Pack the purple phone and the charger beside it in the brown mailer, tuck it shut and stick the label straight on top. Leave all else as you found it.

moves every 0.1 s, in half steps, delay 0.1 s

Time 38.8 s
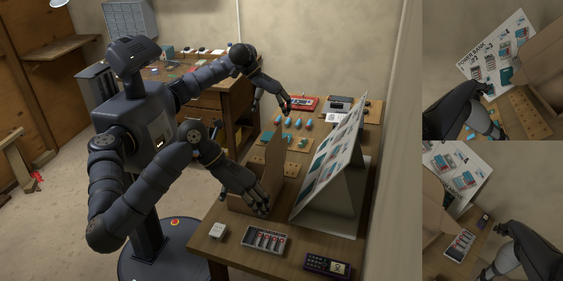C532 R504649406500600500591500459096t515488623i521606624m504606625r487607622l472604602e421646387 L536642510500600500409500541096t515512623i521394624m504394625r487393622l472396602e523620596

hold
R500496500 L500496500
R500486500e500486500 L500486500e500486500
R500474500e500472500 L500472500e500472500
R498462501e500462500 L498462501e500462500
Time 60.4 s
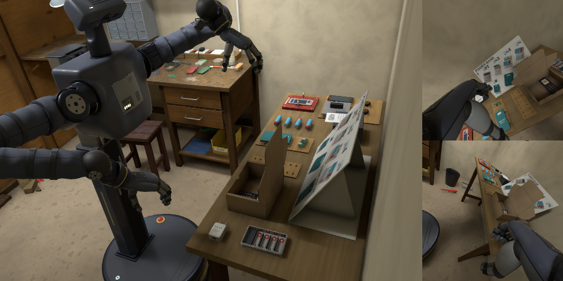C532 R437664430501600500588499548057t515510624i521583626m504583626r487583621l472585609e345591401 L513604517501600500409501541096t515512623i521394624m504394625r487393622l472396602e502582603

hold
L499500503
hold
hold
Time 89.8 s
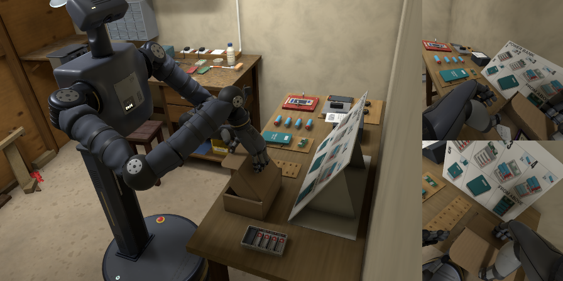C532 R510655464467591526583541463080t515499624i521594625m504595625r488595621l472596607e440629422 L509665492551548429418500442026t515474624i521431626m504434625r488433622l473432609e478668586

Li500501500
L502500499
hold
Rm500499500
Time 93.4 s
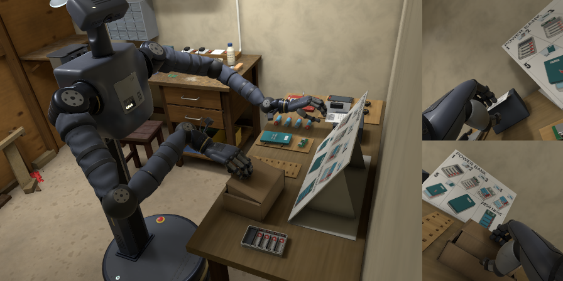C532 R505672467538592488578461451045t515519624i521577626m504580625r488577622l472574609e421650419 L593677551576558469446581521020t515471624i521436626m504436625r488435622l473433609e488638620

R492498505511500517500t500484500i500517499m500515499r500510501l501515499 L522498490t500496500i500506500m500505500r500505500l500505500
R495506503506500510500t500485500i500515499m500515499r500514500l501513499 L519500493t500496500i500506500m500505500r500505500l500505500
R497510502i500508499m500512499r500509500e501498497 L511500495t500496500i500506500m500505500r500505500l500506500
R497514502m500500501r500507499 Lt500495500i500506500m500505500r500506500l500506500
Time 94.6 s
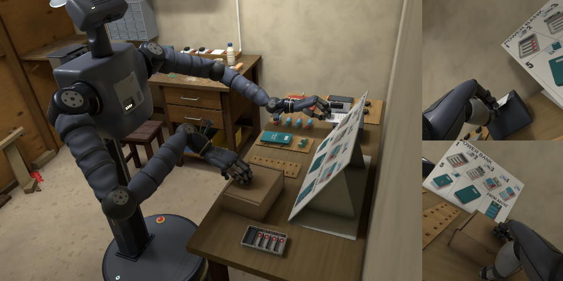C532 R502679469531595493581470449077t515501624i521592625m504594625r487593621l473594607e420652420 L598676549576558470447582521001t515464625i521448626m504447625r487450623l473450610e491640615

Lt501489496i500506498l500501500
R500506500m500492501 Lt501488496r500502499
Lt501487496i500507498m500503499
R499496498 L500500500
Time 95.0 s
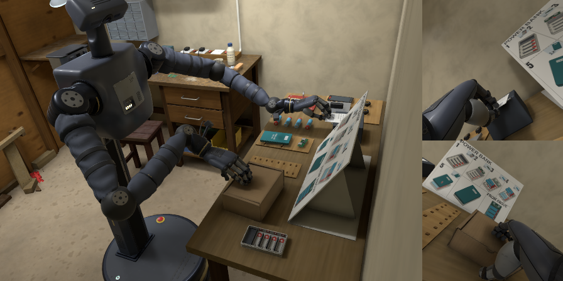C532 R502679469532594492580468450077t515501624i521592625m504594625r487593621l473594607e419652420 L598676549576557469447582521000t515463625i521449626m504447625r487450622l473451610e491640615

R498476497 L500490500500500500500
R493464481500500504500m500495500e501478483 L502478499
R484464460500500507500m500503500e487470468 L508466497
R474472441499502510500m500506499e470468457 L511458495
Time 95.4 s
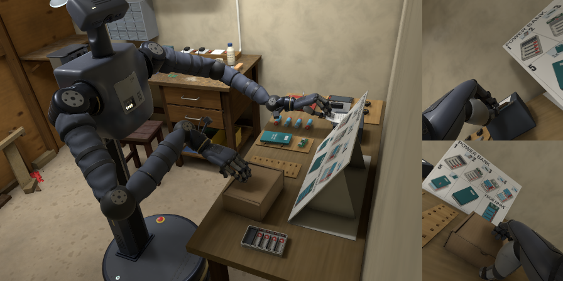C532 R500674466530595492581471450073t515501624i521592625m504586626r487593621l473594607e420650418 L598673549576557469447582521000t516461624i521449626m504448625r487450622l473451610e490639616

R468478428499502513500e458468453 L515452493t500490497i499507497m501502499
R467482426499502513500m500503500e455468455 L519452493
R470484434499502513500e459468462 L521452492
R474486445499502513500 L512448492
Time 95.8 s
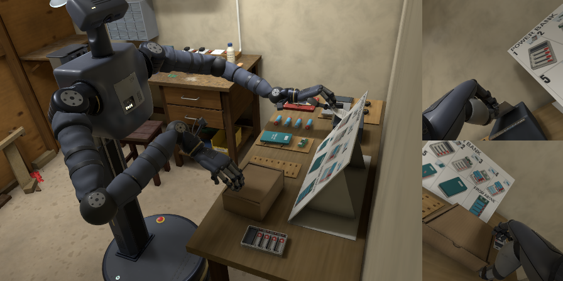C532 R493669451521597491583478449076t515501624i521592625m504592625r487593621l473594607e411643408 L602663548576557469447582521000t515460624i521449626m504448625r487452621l473451610e492635616

R481490455499502510500 L496438493500504500500
R486494471 L467436490500512500500e493456538
L436440482503522501500
L413446475503530501500
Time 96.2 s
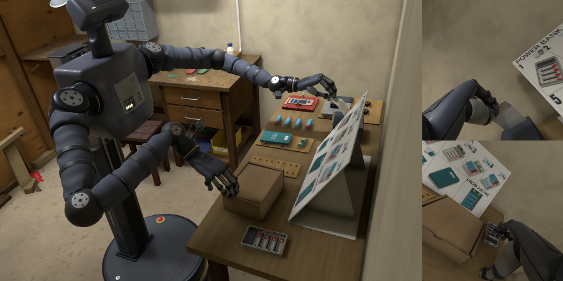C532 R489667443515598491583482448076t515501624i521592625m504592625r487593621l473594607e405639403 L598650545574558465448582525000t515459624i521449626m504447625r487452621l473451610e493628620

R501500502 L402448470503534501500t500492497i499509497m500504498
L399452465503536501500
L398456459504538502500
L400466448504542502500
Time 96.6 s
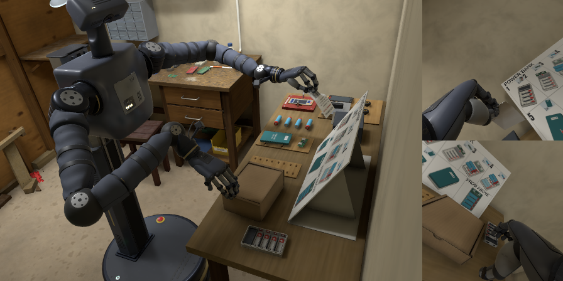C532 R489667443515598491584482448076t515501624i521592625m504592625r487593621l473594607e405639403 L576639538563559449456581539000t515460624i521450626m504448625r487452621l473451610e486620632

L405474437504546502500
L414490425506548506500
L423504414506548506500
L434516404506550506500e524572444
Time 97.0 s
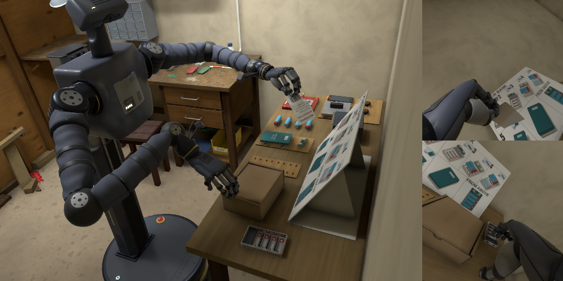C532 R489667443515598491583482448076t515501624i521592625m504592625r487593621l473594607e405639403 L556635523541563434470578555000t515461624i521450625m504448625r487452621l473451610e483622634

L444526401506550506500e533570425
L447530399506548506500e536556415
L447528399506548506500e538544407
L444528401505550504500
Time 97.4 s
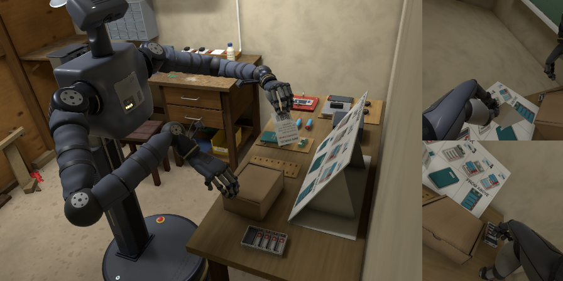C532 R489667443515598491583482448076t515501624i521592625m504592625r487593621l473594607e405638403 L542641501512567427490574567000t515461624i521450625m504448625r487452621l473451610e490636619

L441528400502550503500
L439526401501548502500
L439522404500548500500
L442518413500546500500
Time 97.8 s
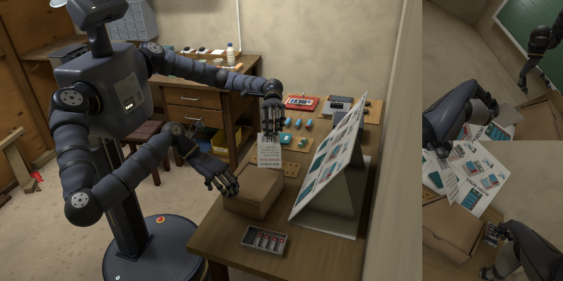C532 R489668443515598491583482448076t515501624i521592625m504592625r487593621l473594607e405639403 L528647479484569429514573567000t515461624i521451625m504448625r487452621l473451610e497643596

L447514425500540500500
L456512438499532498500
L464508452497526499500
L476504470498516501500
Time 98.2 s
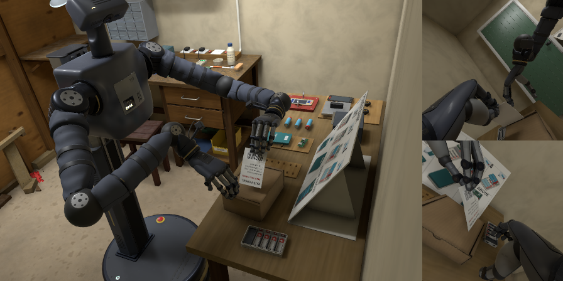C532 R489668443515598491583482448076t515501624i521592625m504592625r487593621l473594607e405639403 L516650464465568436533573560000t515461624i521451625m504448625r487452621l473451610e500643574

L490502488500506500500
hold
hold
hold
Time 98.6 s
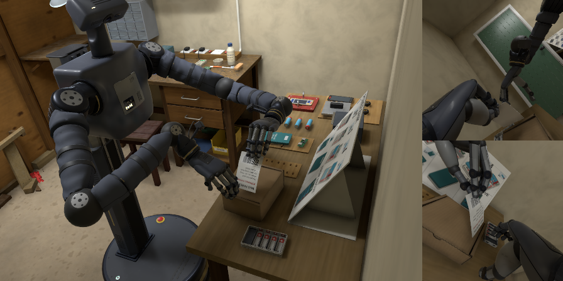C532 R489667443515598491583482448076t515501624i521592625m504592625r487593621l473594607e405639403 L514650461461568438536574558000t515461624i521451625m504448625r487452621l473451610e499642567

hold
L503514508
R501500502 L505528516
R508502516 L507538519
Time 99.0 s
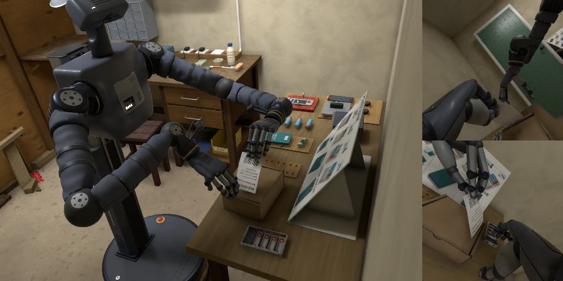C532 R489668443515598491583482448076t515501624i521592625m504592625r487593621l473594607e405639403 L514652462462568438536573558000t515461624i521451625m504448625r487452621l473451610e499642568

R519502533 L507544519502500499500
R528504548 L509550518
R534508557499502503500 L512552519
R531516556e558514539 L512548519
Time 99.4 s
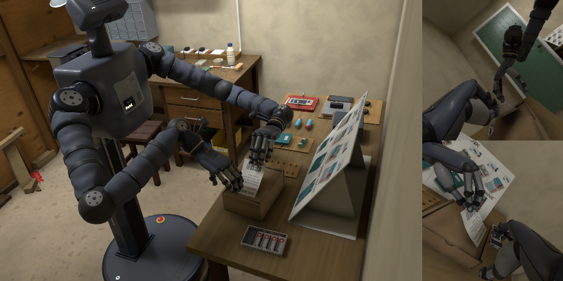C532 R494668451515598491583482448076t515501624i521592625m504592625r487593621l473594607e411641407 L516662466462569438536573558000t515461624i521451625m504448625r487452621l473451610e498645569

R528522551 L511538517
R521524536 L507530515
R513526525 L505524511
R506526513 L502514506
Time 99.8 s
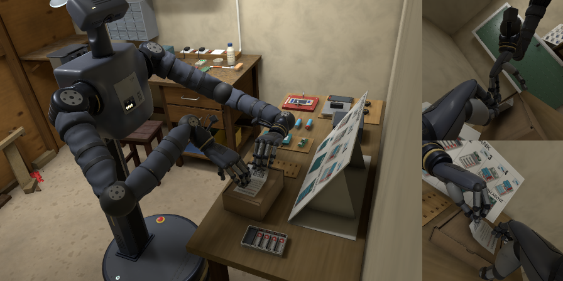C532 R500673460514599490583483447076t515501624i521592625m504592625r487593621l473594607e422645415 L518670470462568438536573558000t515461624i521451625m504448625r487451621l473451610e496648569

R500524504 L501506502500500500500
R500524500 Lt501490497m500502499r501502499
R499520498
R497520499 L500500500
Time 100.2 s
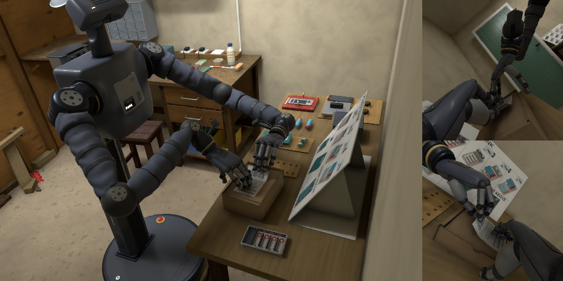C532 R500677461515598490583482447076t515501624i521592625m504592625r487593621l473594607e422647417 L518671470462568438536573558000t515461624i521451625m504448625r488451621l473451610e496648569

hold
hold
Ri500499501 Lt501492498i499505498m500501500r500501499
Lt500497499i500502499r500501500
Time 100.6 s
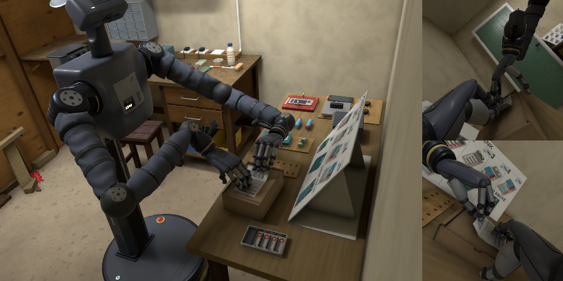C532 R500678462517598489583480447077t515501624i521593625m504593624r487593621l473594607e421648417 L518671470462568438536573558000t515461625i521451625m504449625r488451621l473451610e496648569

Lt500501500i500499500m500499500r500499500l500499500
R501516497m500499501 Lt500502500i500495502m500497500r500498500l500497500
Lt500503500m500496500r500496500l500496500
Lt500503499i500496500m500495500r500495500l499495500
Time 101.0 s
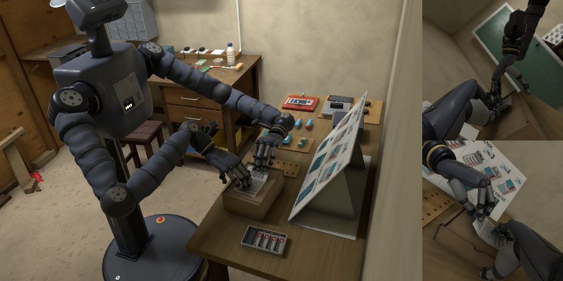C532 R500678462517598489583480447077t515501624i521593626m504593625r487593621l473594607e421648417 L518671470462568438536573558000t514464625i521451625m504447625r488449621l473450609e496648569

Rm500499502 Lt501509499i500487500m500491500r500491500l499486500
Lt501509499r500492500
Ri500499500 Li500493499r500491500l500491500
Lt501504500i500495500l501496500
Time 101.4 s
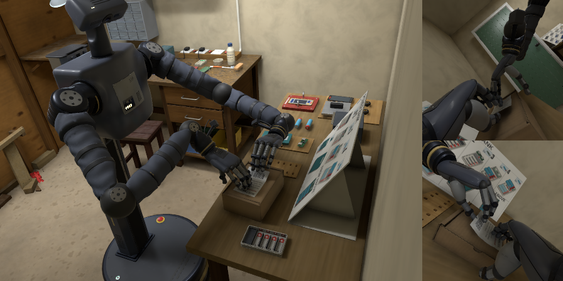C532 R500677461517598489583480448076t515501624i521592626m504592625r487593621l473594607e421648417 L518672470462568438536573558018t514472624i521440626m504438625r488440621l472437610e496648569

hold
L506498506t502502500
Rm499500501 L511498510t502501500
Ri500500499 L514498515t501498500m500499500
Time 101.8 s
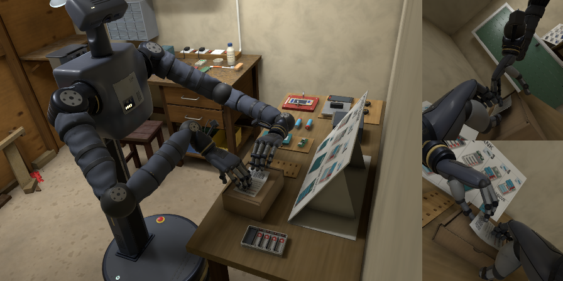C532 R500677461517598489583480448076t515501624i521592626m504592625r487593621l473594607e421648417 L518671471462568438536573558023t515475624i521437626m504437625r488436621l473434610e496648569

L514498517t499495500
L517498523
Rm500500502 L518498524
L512500516
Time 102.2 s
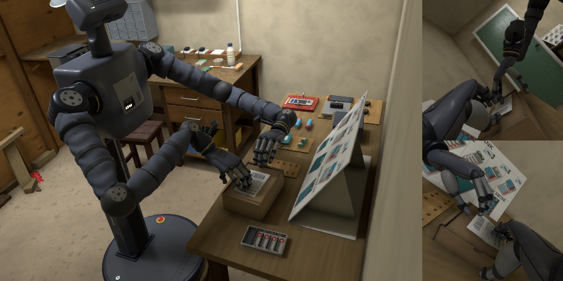C532 R500678462517598489583480448076t515501624i521592625m504592625r487593621l473594607e421648417 L521670476462568438536573558019t515471624i521437626m504436625r488436621l473434610e497647572

Ri500500501
hold
hold
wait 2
L505504497
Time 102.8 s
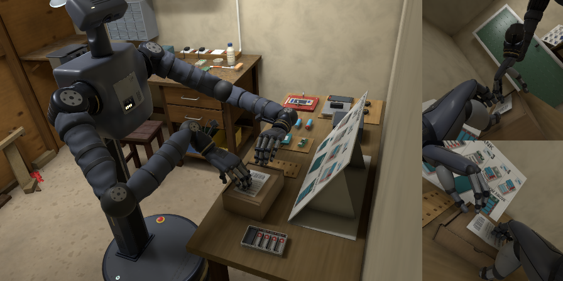C532 R500677462517598489583480448076t515501624i521592626m504593625r487593621l473594607e421648417 L522670477462568438536573558018t515470624i521437626m504436625r488436621l473434610e497647573

hold
hold
Ri500500499
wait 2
R502502503 L509494511
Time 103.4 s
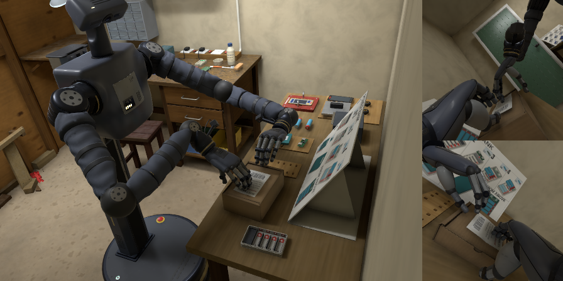C532 R500677462517598489583480448076t515501624i521592625m504593625r487593621l473594607e421648417 L522670477462568438536573558018t515470624i521437626m504436625r488436621l473434610e497647572

R506488510 L518484524
R520490528503498505500i500500501m501499501 L524474537502498499500
R524496542m501499499e537496528 L525464546503494498500
R519508538 L524454553508488497500
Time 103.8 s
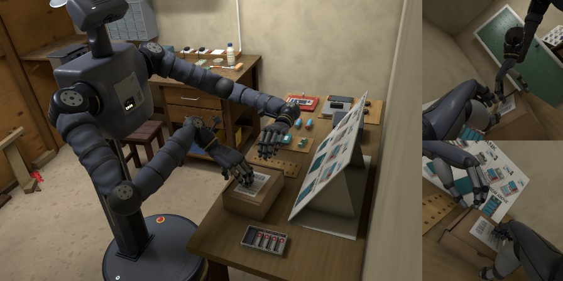C532 R503676466514599491584483448076t515501624i521592625m504592627r487593621l473594607e425647419 L526666482463569438535572559018t515470624i521437626m504436625r488436621l473434610e498645576

R510516520m500500499 L524448556511484495500
R503516508 L522450550513482494500
R499518503 L520456542513482494500
L518466536510486496500
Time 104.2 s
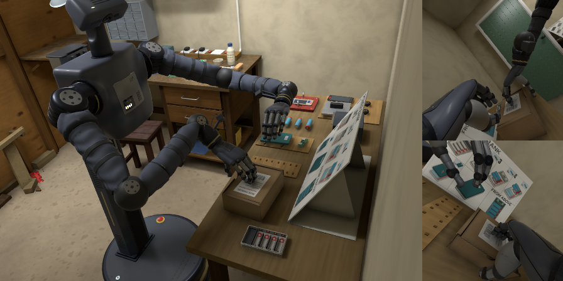C532 R505677470515598490583482448077t515501624i521592626m503593625r487593621l473594607e429648423 L532656494473576440530565569018t515470624i521437626m504436625r488436621l473434610e500640591

R501514502 L516474528508490497500
R503500505 L511486514503494498500
R508488512
R519488526
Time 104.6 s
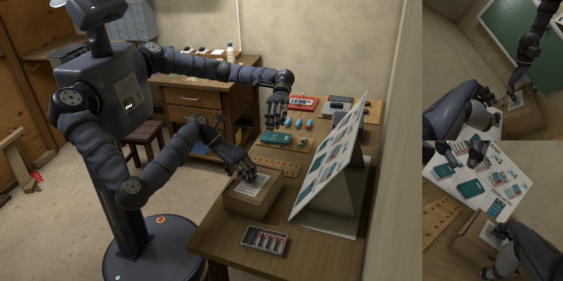C532 R505677470515598490583482448076t515501624i521592626m504593625r487593621l473594607e429648424 L534651499479579442527562574018t515470624i521437626m504436625r488436621l473434610e500636599

R525496539
R520508535
R510516520
R504518507
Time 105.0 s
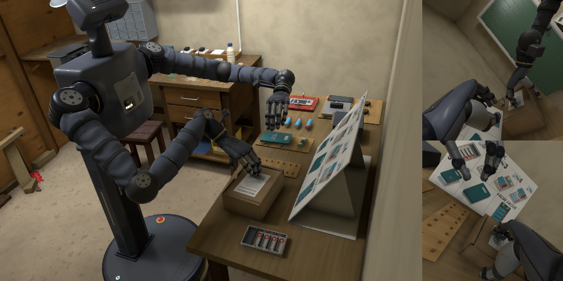C532 R510677477514599490584483448076t515501624i521592626m504592625r487593621l473594607e434648430 L535651499479579442527562574018t515470624i521437626m504436625r488436621l473434610e500636599

R498518501
hold
R500516500
hold
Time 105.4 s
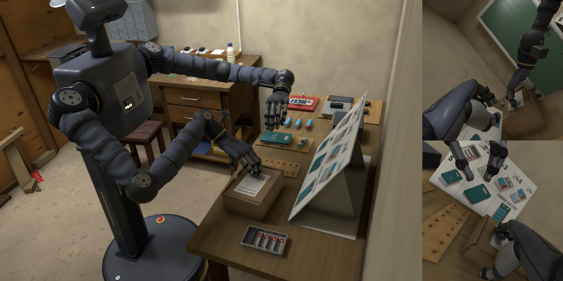C532 R510678478516598490583481448077t515501624i521592626m503594624r487593621l473594607e435649431 L534651499479579442527562574018t515470624i521437626m504436625r488436621l473434610e500636599

hold
R498494497e502490492 Lt500504500i500495499m500495500r500495500l500495500
R496472493502498503500m502498502e505482485 Lt500513500i500487499m500487500r500489500l500487500
R486450474502494499500m501498501e490478466 Lt500521501i500479500m500479501r500482501l499479500
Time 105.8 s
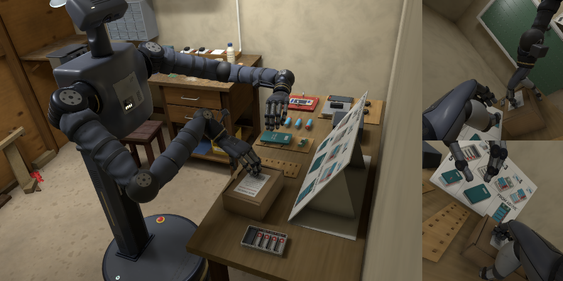C532 R510676478515598490583482448076t515501624i521592626m504593625r487593621l473594607e435648431 L534651499479579442527562574023t515472624i521435625m504434625r488433621l473432610e500636599

R465442453501490497500e470476446 Lt500521500i500479500r500485501l500479499
R448442429498488494500m499500499e442472423 Lm500486500r500486500l500487498
R438448414497484492500m499501499e417470411 Lr500491499
R434452407497482492500e397464409
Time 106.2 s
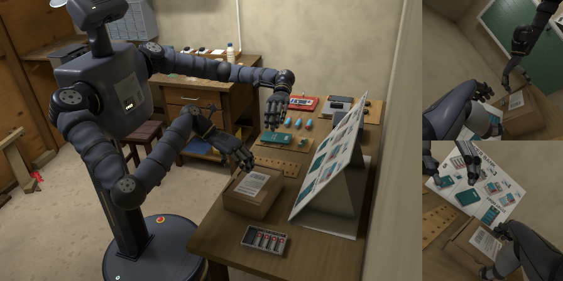C532 R502664466519598491587478455076t515501624i521592626m504592626r487593621l473594607e428643419 L535651499479579442527562574066t515494624i521412625m504413626r488414622l473410609e500636599

R435454409496482493500e387456416 Lm500499500
R438454414496484493500 Lr500499500
R443458422497486492500
R454466435498488494500
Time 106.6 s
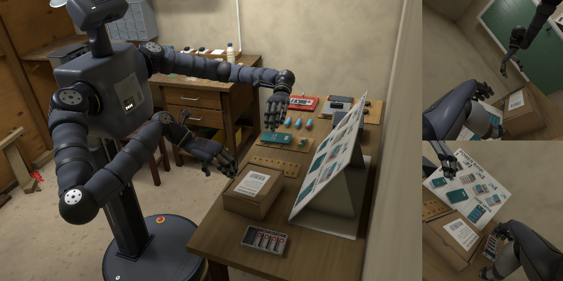C532 R488654446526596491590472467076t515501624i521592626m504593625r487593621l473594607e404634401 L535651499479579442527562574069t515495624i521411625m504411625r488410621l473411609e500636599

R465474449498492497500
R480486472499496498500
R495496492
hold
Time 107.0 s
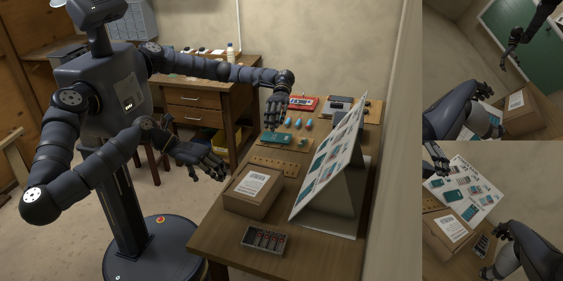C532 R481649437529595491591469472076t515501624i521592626m504593625r487593621l473594607e386626395 L534651499479579442527562574069t515496624i521411625m504411625r488410621l473411609e500636599

hold
hold
hold
L498498501
L497498502
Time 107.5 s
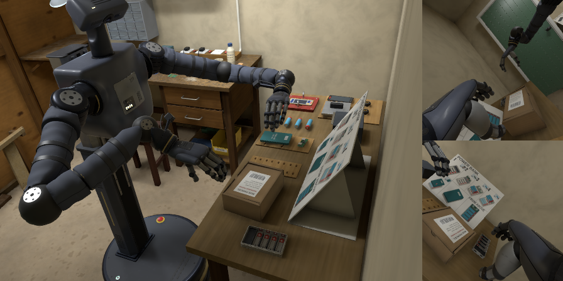C532 R482649438529595491591469472076t515501624i521592626m504593625r487593621l473594607e386626395 L534651499479579442527562574069t515496624i521411625m504411625r488410621l473411609e500636599

hold
hold
hold
hold
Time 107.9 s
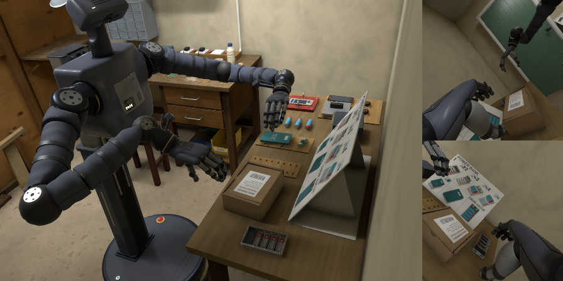C532 R482649438529595491591470472076t515501624i521592626m504593625r487593621l473594607e386626395 L534651499479579442527562574069t515496624i521411625m504411625r488410621l473411609e499636599

hold
hold
hold
hold
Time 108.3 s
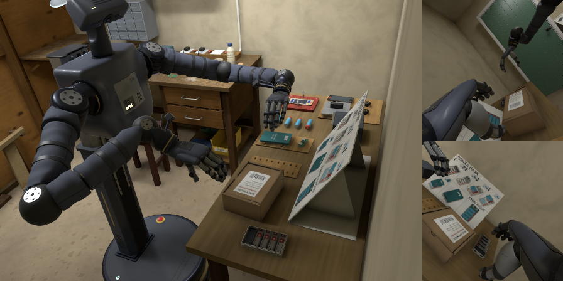C532 R482649438529595491591469472076t515501624i521592626m504593625r487593621l473594607e386626395 L534651499479579442527562574069t515496624i521411625m504411625r488410621l473411609e499636599

hold
hold
hold
hold
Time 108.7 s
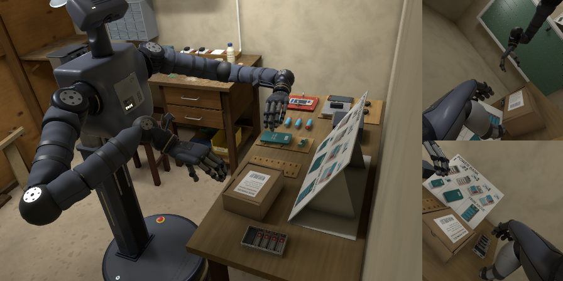C532 R482649438529595491591469472076t515501624i521592626m504593625r487593621l473594607e386626395 L534651499479579442527562574069t515496624i521411625m504411625r488410621l473411609e499636599

done
